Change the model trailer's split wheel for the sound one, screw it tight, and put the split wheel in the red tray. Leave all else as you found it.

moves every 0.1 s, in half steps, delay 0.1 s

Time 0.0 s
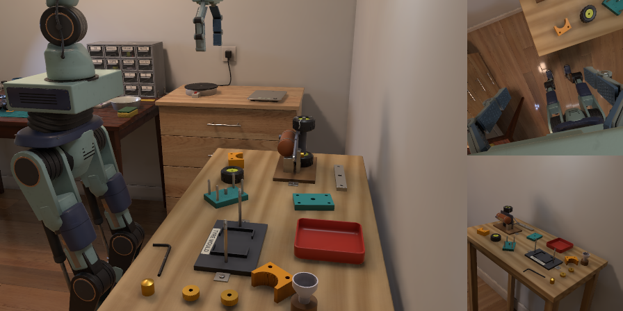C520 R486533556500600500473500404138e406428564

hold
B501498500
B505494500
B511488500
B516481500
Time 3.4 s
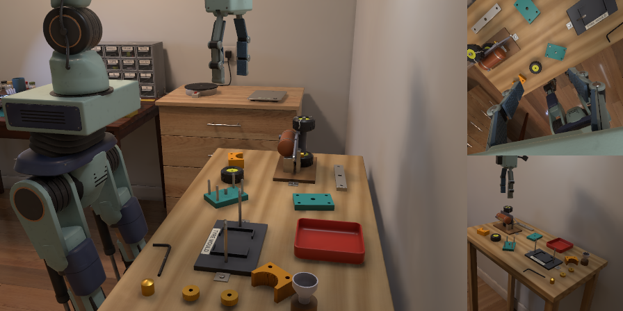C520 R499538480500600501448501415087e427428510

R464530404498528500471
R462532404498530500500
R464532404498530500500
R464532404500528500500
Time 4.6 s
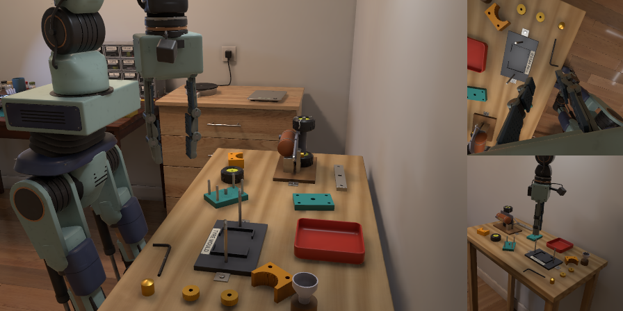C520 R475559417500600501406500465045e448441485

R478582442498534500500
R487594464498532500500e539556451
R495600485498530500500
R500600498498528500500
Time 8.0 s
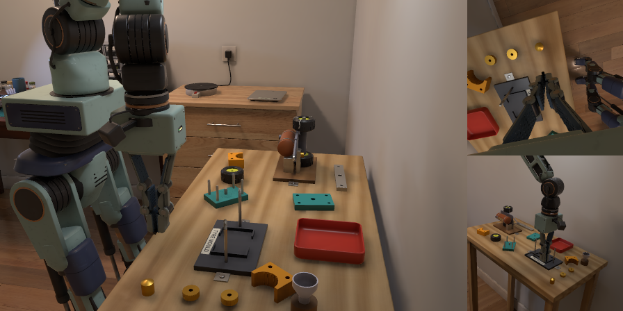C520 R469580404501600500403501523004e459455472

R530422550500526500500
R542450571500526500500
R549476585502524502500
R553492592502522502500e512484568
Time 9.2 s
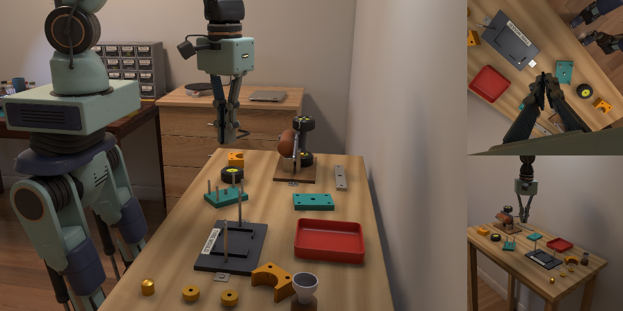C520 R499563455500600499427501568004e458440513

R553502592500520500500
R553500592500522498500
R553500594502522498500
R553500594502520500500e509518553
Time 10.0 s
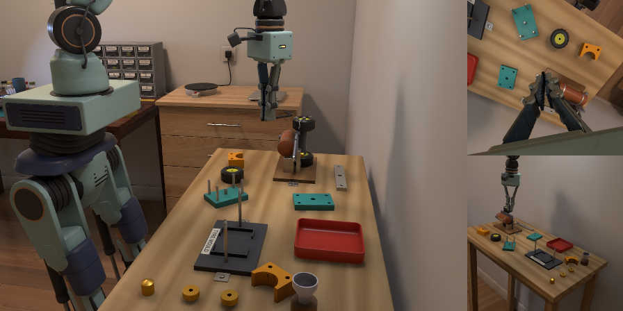C520 R523563496499600499452500587004e461446536

R550500589502520498500e511526543
R539500572500516500500
R530500552500510500500
R517500526502506498500
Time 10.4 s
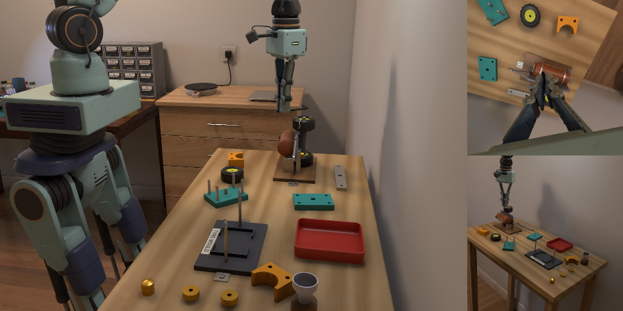C520 R534563514499600499465500594004e463452546

R507500508
R500500500
hold
R500502498
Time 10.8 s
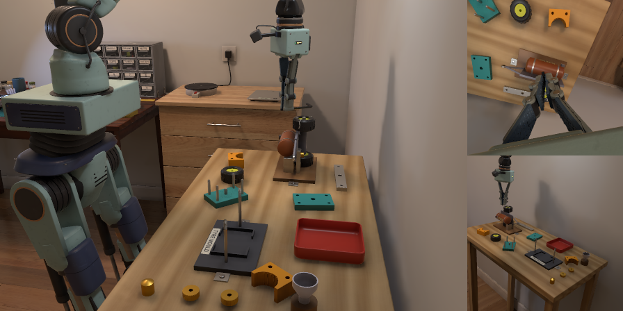C520 R536563518500600501467500594004e464453547

R503512495
R504522491
R503524495
R500522498498500500510
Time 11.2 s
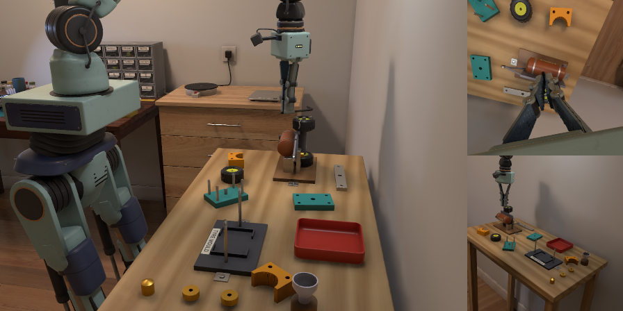C520 R537566517500600500467500594004e465454547

hold
R500504500500500500500
hold
hold
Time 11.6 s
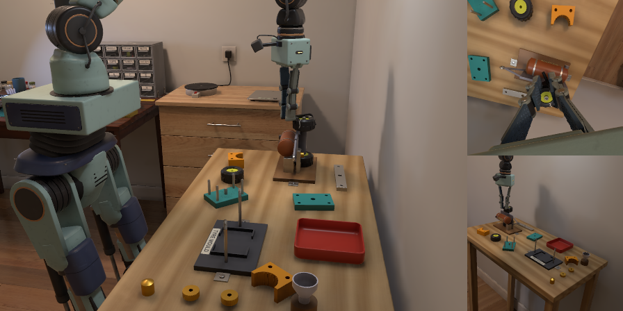C520 R537568516500600500467500594016e466455547

R500504502
R499510504500500500493
hold
hold
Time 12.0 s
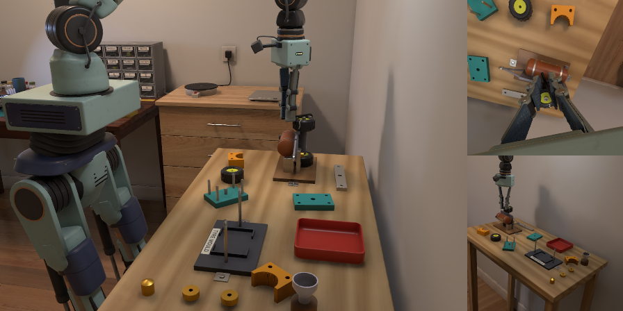C520 R537569517500600500467500594016e467456547

hold
hold
hold
R500500500500500500492
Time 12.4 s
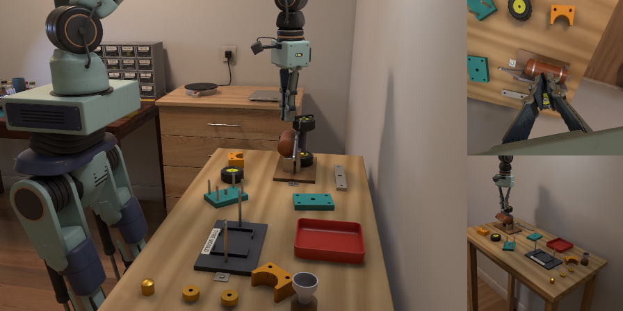C520 R537570517500600500467500594008e467456547

hold
hold
hold
hold
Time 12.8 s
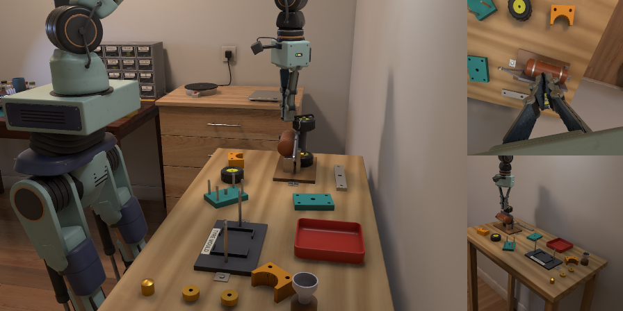C520 R537570517500600500467500594004e467456547

hold
hold
R500484500
R500458500
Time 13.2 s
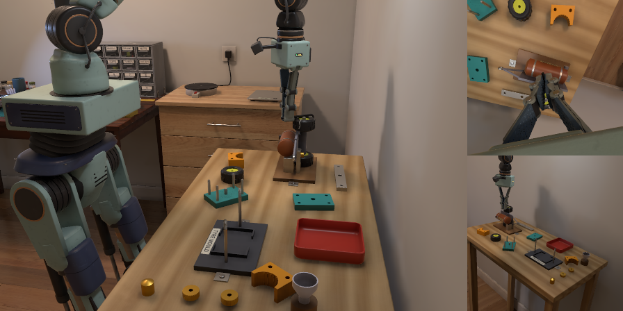C520 R537570517500600500467500594003e467456547

R497450495500494500500
R495462485500486500500
R495480466500470500500
R490494444500448500500
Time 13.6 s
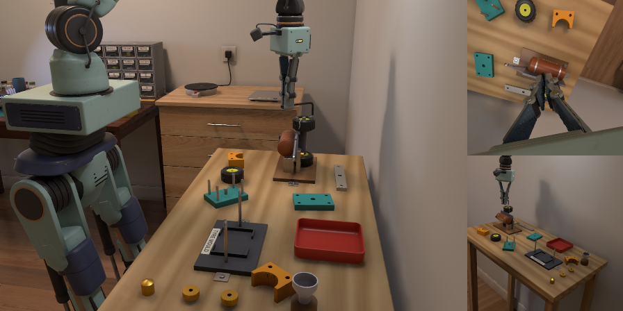C520 R536561515500600500462500593003e463452546

R487502438502442500500
R489502448500452500500
R493502468500468500500
hold
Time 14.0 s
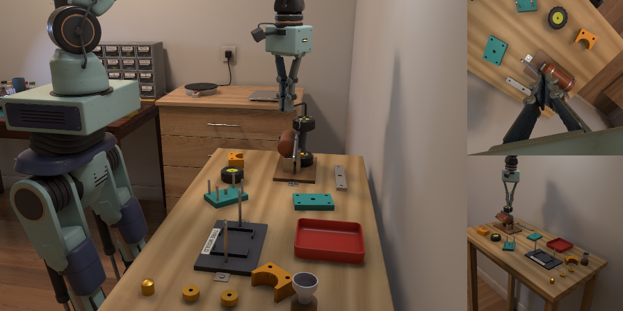C520 R534561503500600500431500572003e464448537

R500500498
R500498500498500500500
R500500500
hold
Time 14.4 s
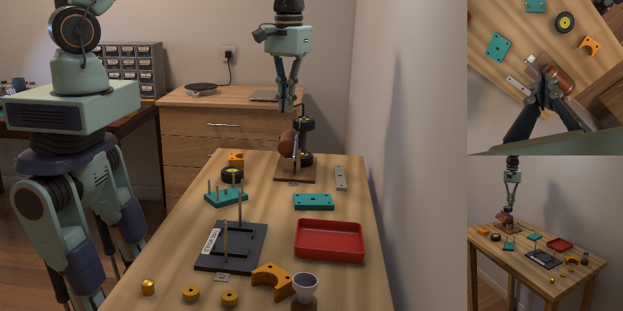C520 R533561502500600500426500568003e464448535

R503500505
R506502511
R505504513
R505506507
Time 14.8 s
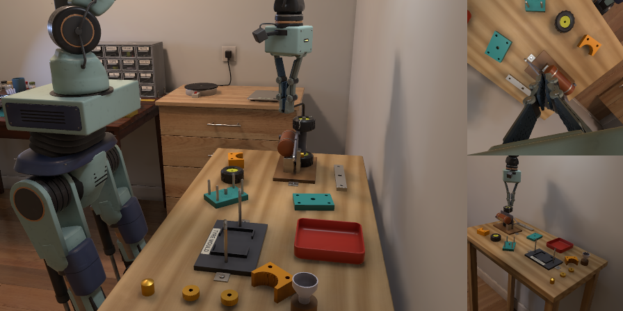C520 R534561503500600500427500568003e464448536

R502508502
R500510500
hold
R500504500
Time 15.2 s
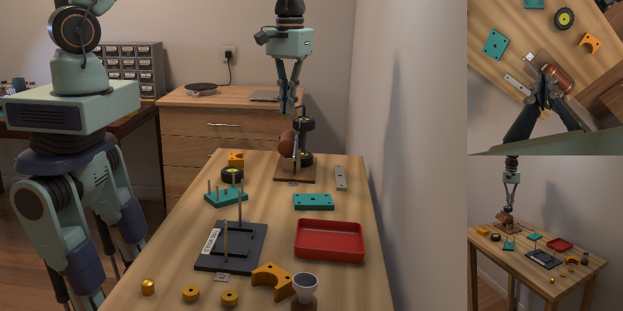C520 R534563504500600500426500568003e465449537

hold
hold
R500500500
hold
R505500495500490500500
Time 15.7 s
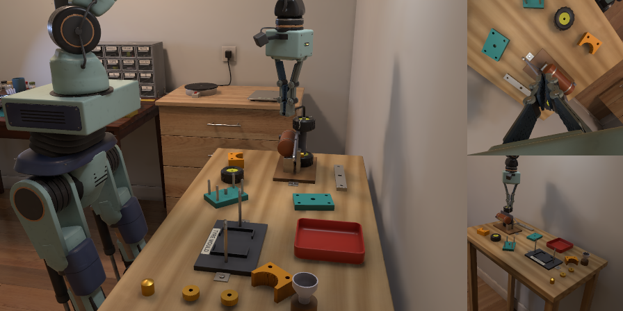C520 R534563504500600500427500568003e465449536

R513502488500474500500
R520502486500462500500
R521502486500460500500
R523502489500460500500
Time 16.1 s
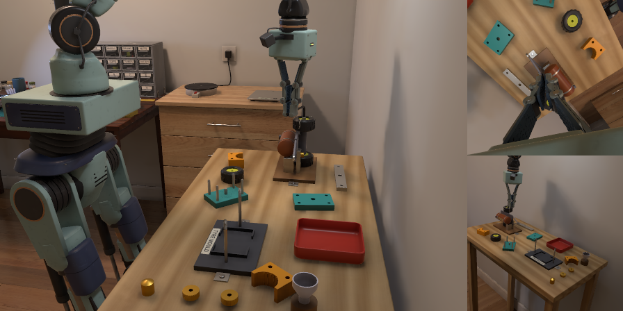C520 R537563502500600500417500555003e467450534

R525502489498460500500
R525502491498458498500
R526502493500458498500
R528502496500456500500
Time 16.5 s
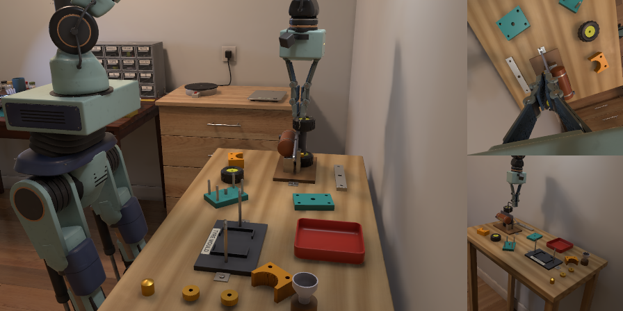C520 R542563500500600500404500528003e470452530

R533502499500450500500
R536502502500444498500
R536502506500444498500
R535502510500446498500e516518493
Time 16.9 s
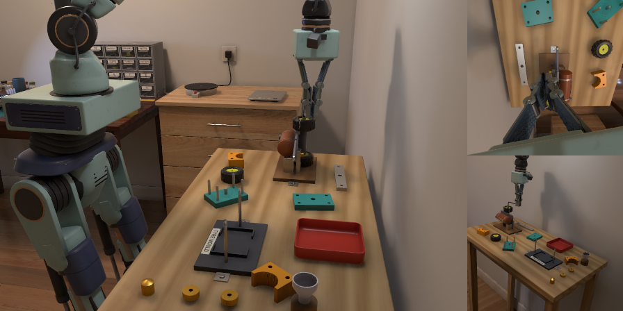C520 R549563499499600500400499490003e475455526

R534502514500444498500
R533502518500444498500
R530502521500444498500
R527502524500444498500
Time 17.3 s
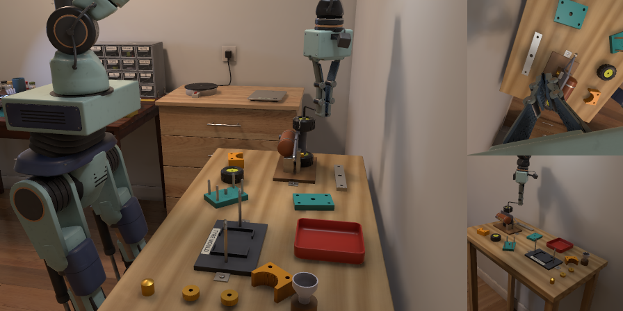C520 R556563501499600500413499450003e479460523

R527502526500444498500
R522502529500444498500
R520502531500444498500
R515502532500446500500
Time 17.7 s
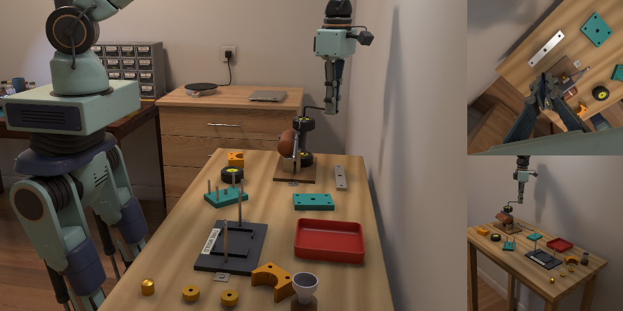C520 R562563506500600500442500418003e481463522

R513502536502444500500
R508502537502444498500
R504502538502444498500
R500502537500446500500
